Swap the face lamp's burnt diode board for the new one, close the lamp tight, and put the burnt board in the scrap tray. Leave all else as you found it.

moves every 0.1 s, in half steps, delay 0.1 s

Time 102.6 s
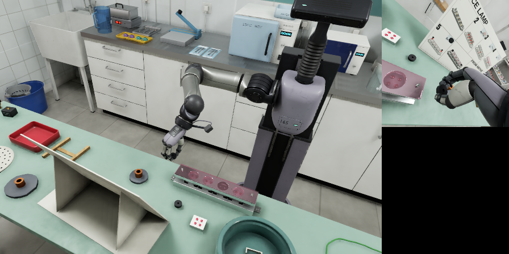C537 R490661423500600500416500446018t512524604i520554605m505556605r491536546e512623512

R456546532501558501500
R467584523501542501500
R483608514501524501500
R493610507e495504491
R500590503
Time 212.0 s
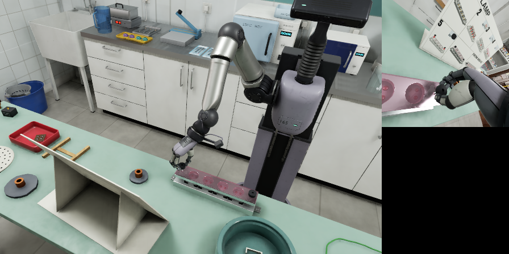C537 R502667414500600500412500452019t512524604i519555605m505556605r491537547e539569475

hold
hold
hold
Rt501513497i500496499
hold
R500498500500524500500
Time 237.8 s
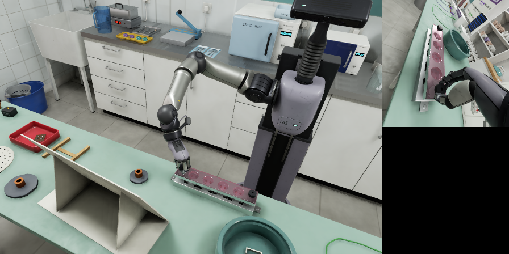C537 R501669414499600503532503405018t514523604i520555605m505553605r492536547e513602501

R503496500494606500500
R503494500494568500500
hold
hold
hold
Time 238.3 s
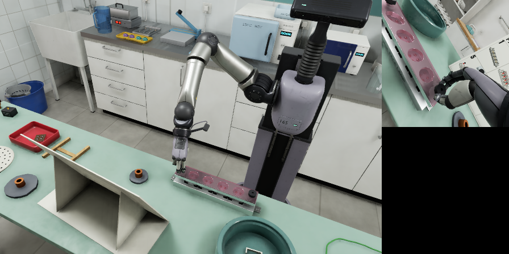C537 R501669415500600501485501401018t513523604i520554605m505553605r492536547e522584496

hold
R503496497499494501500t502512497i499493498m500496499
R501496499500482500500t500503500i500498500m500499500e485526516
R503496497500444500500t500499500i500501500m500501500
R503498497500404500500t500498500i500502500m500502500
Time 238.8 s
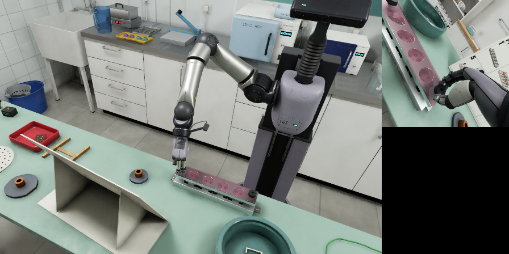C537 R502669414500600501500501400022t513520605i520555605m505554605r492536547e520587498

R501498499500374500500t500498500i500504500m500504500
R496498501500358500500t500498500i500505500m500506500
R497498503499352499500t499497500i500505500m500506500r500499504
R501498499497348497500t499498500r500499505e487528383
R506498497497346497500r500500505
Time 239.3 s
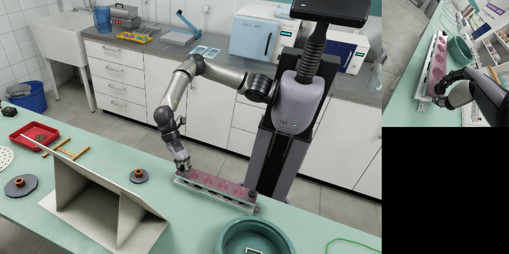C537 R501669414499600502576502435031t513517605i520561605m505561605r492535550e511606492

R507498496499346496500r500499505
R509500497500346497500r500499504
R509498497500346497500
R508498500501346499500
R507498502501346499500
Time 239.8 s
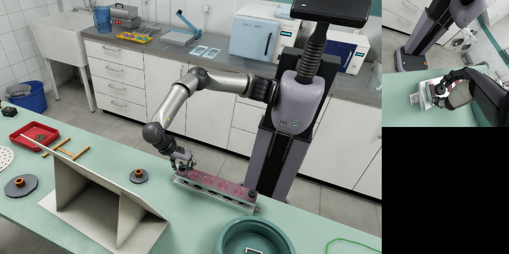C537 R502669414500600500594500534032t513516605i520562605m505561605r492534555e514608466

R504498502503346500500
R503498503501348501500
R503496503501348501500
R503496503500348500500
R501496501500346500500
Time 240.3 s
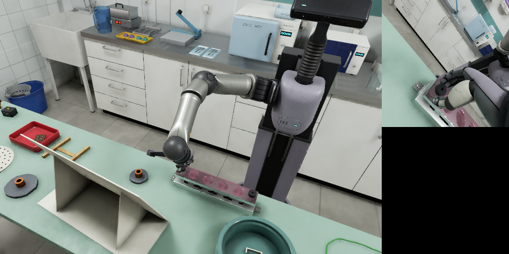C537 R502669414500600500518500598032t513516605i520562605m505561605r492534555e519604458

R501496501500346500500
R501496501500348500500
R501496501500348500500
R501498501501348501500
R501498501501348501500
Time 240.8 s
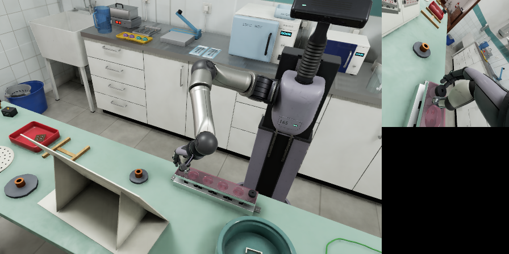C537 R501669414500600500423500564032t513516605i520562605m505561605r492534555e517597470

R503498500500348500500e467516621
R503498500500348500500
R504498499500348500500
R504498499500348500500
R504498499499350501500
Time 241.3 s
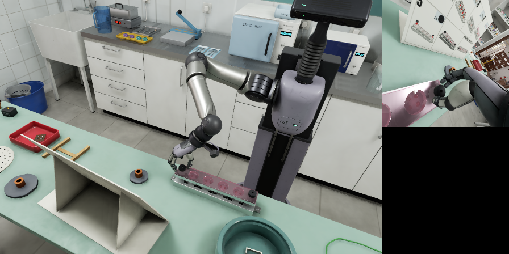C537 R501669415501600501406501466032t513516605i520562605m505561605r492534555e511604495

R504498499499354501500
R503498497497388503500
R503498497497432503500
hold
hold
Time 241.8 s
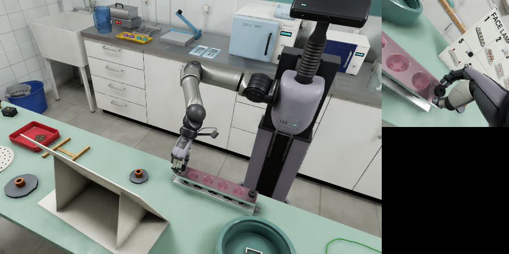C537 R502669414500600500450500414032t513516605i520562605m505561605r492534555e511620510

hold
hold
R500500500500506500500t500508500i499493500m500494500
R500500500500512500500t500506500i500494500m500495500
R503500500501516501500t500507498i499497499m500497499
R504498499501524501500t501513496i499496498m500496498r500500498
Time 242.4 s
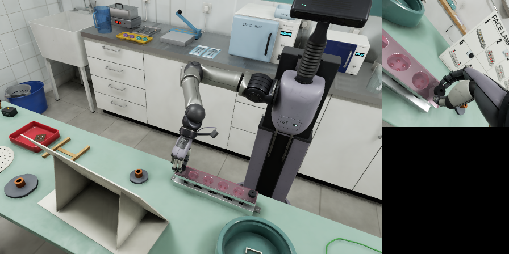C537 R502669414500600500447500415023t513521605i520556605m505557605r492534555e511620510

R503498497501556499500t501517495i499494498m500494498e497454465
R502498496500592500500t502515496r500500497
R502498496500620500500t502516495i499492498m499494498
R502498496500632503500t503517495r500500498
R499498496500636503500t504518495i499491498m500493498r500500498
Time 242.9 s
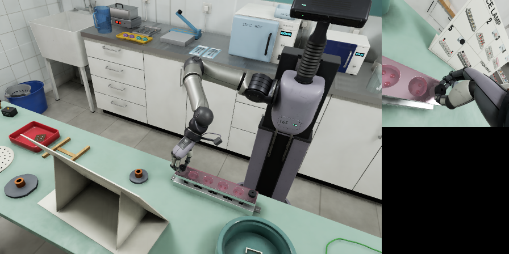C537 R502669415501600501413501451019t511524604i520556604m505555604r492534552e511606497

R499498496500638503500r500500498
R500498497500640503500i499492498r500500498
R500498497500640503500
R500498497501640501500t505520494r500501498
R500498497501640501500
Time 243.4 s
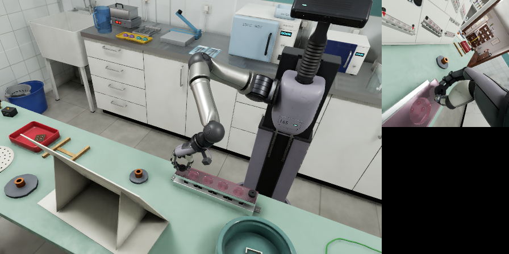C537 R502669415500600500409500541019t510523604i520554605m505554604r492534549e516597472

R501500499500638500500
R501500499500638500500e521522431
R501500499500638500500t507519494m499493497r500501499
R501498499500632500500
R501498499500598500500
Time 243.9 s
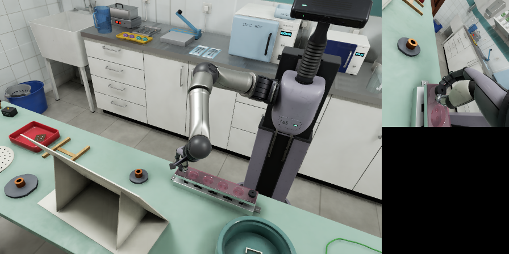C537 R502669414500600500480500598018t511524604i520555605m505555604r492535547e520601459

hold
R500498500500524500500
hold
hold
Rt505515495
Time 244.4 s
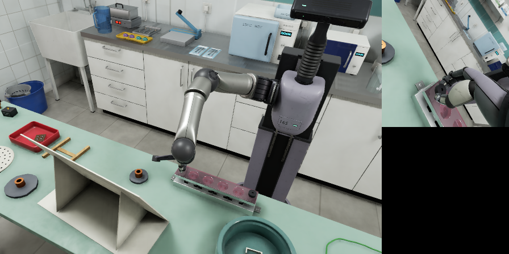C537 R502669414500600501514499599018t512525604i520556605m504555604r492536547e520603457

R500498500500496500500t503508498i499495499m500496499
R501498501500490500500t499500500i500500501m500499500
R501498501500466500500t500499500i500502500m500502500
R501500501499428499500t500498500i500503500m500503500
R501500501499392499500t500497500i500504500m500504500
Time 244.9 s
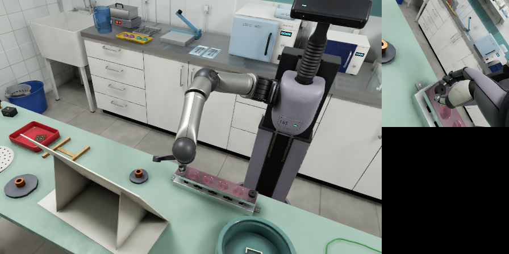C537 R502669414500600501505499600022t512522604i520558605m504557605r492536547e520602458

R503498503500370500500t500496500i500503500m500504500
R504498502500362500500m500502500
R504496502500360500500
R503498500500360500500t500498500r500499502
R501498501500360500500m501501500r500499504
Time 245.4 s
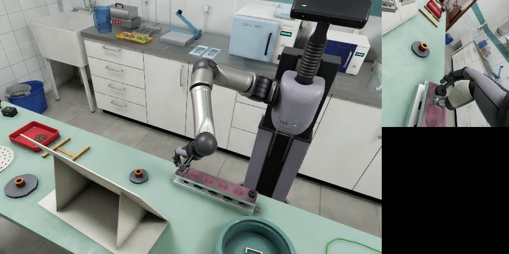C537 R502669415500600500420500560030t512518604i520561605m504561605r492536547e518596470

R503498500500358500500r500499504
R503498500500358500500i500501500r500499505
R503498500500358500500r500499504
R504498499500360500500r500499503
R504498499500360500500r500500502e480604631
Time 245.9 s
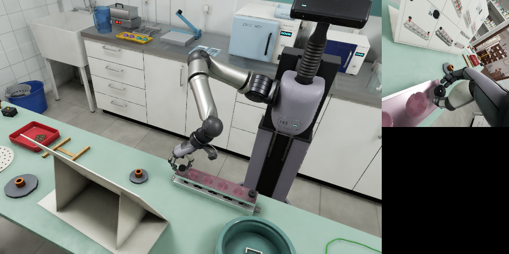C537 R501669415501600501403501477032t512517604i520562605m505562605r492534554e513601494

R506498497499360501500e486638617
R503498497497382503500
R499498499497424503500
hold
R501498499
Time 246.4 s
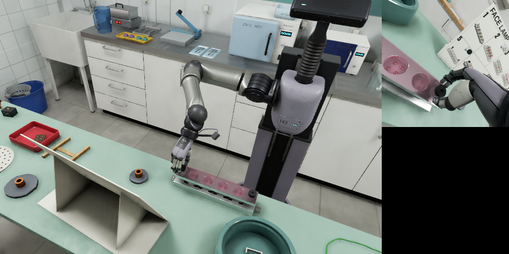C537 R502669414500600500448500415032t512517604i520562605m505562605r492534555e511620510

R503498500500496500500
hold
hold
hold
R501500499500502500500t500504500i500496500m500497500
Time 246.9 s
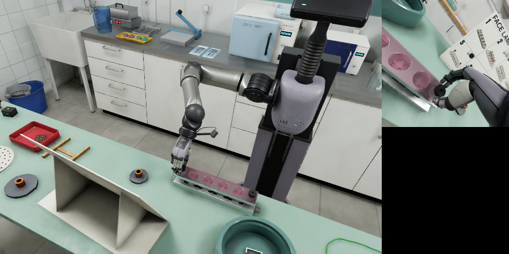C537 R502669415500600500450500413032t512517604i520562605m505562605r492534555e511621510

R501500499501504501500t500505500i500495500m500496500
R501500499501508501500i500495500m500496500
R501498499501510501500t500499500i500495500m500496500
R503498497500514500500i500495500m500496500
R503498497500520500500i500495500m500496500
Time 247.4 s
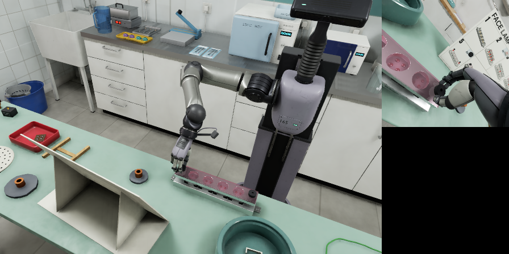C537 R502669414500600501446500416024t512519604i520555606m505556605r492534555e511619509

R504500499500544500500m500496500
R503500500500570500500i499500500m500496500
R503500500500590500500t501506499i499496499m500498499
R503500500499600501500t502518496i498490497m500493497r500500498
R503500500500604503500t503529489i498484494m499487493
